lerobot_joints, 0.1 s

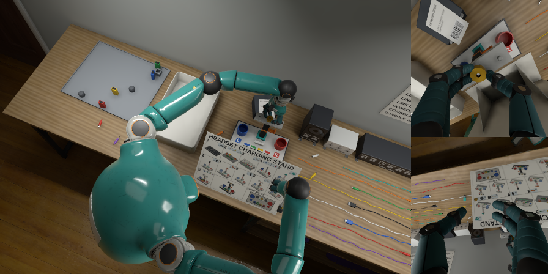R joints 129 68 -94 102 -66 75 106, 498 -139 329, 19 16 -97, -67 74 -1, 47, tips 0 -33 146, 12 31 146, -12 31 146. L joints 106 46 -78 54 -81 95 -50, 618 209 229, -3 0 -100, 17 -99 0, 20, tips 0 19 145, 12 -18 146, -12 -19 147. Torso joints 458. Base. Camera 55 -317 1492, 18 38 -91, 95 -32 6
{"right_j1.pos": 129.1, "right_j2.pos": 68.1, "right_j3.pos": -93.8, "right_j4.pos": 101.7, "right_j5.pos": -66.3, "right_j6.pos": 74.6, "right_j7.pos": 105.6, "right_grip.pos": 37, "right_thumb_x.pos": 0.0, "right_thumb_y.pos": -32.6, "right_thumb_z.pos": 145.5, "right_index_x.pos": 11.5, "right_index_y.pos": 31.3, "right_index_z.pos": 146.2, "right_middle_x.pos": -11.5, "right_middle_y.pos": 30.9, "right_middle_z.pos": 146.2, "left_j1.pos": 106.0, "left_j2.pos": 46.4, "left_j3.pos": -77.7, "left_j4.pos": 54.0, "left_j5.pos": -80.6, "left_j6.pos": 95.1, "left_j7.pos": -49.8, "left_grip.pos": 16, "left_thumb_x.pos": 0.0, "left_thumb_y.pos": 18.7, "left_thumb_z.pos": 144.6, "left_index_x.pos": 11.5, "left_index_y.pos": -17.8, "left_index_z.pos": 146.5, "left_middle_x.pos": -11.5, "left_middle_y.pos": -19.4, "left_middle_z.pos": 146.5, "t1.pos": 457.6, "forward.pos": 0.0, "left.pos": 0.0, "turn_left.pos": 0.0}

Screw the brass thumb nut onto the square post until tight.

{"right_j1.pos": 129.3, "right_j2.pos": 68.2, "right_j3.pos": -93.7, "right_j4.pos": 101.8, "right_j5.pos": -66.3, "right_j6.pos": 74.8, "right_j7.pos": 105.6, "right_grip.pos": 37, "right_thumb_x.pos": 0.0, "right_thumb_y.pos": -32.6, "right_thumb_z.pos": 145.6, "right_index_x.pos": 11.5, "right_index_y.pos": 31.5, "right_index_z.pos": 146.2, "right_middle_x.pos": -11.5, "right_middle_y.pos": 30.5, "right_middle_z.pos": 146.2, "left_j1.pos": 106.1, "left_j2.pos": 46.7, "left_j3.pos": -77.4, "left_j4.pos": 54.5, "left_j5.pos": -80.7, "left_j6.pos": 95.4, "left_j7.pos": -78.1, "left_grip.pos": 4, "left_thumb_x.pos": 0.0, "left_thumb_y.pos": 5.4, "left_thumb_z.pos": 139.7, "left_index_x.pos": 11.5, "left_index_y.pos": -6.8, "left_index_z.pos": 143.2, "left_middle_x.pos": -11.5, "left_middle_y.pos": -8.2, "left_middle_z.pos": 143.0, "t1.pos": 456.9, "forward.pos": -0.1, "left.pos": 0.1, "turn_left.pos": 0.0}
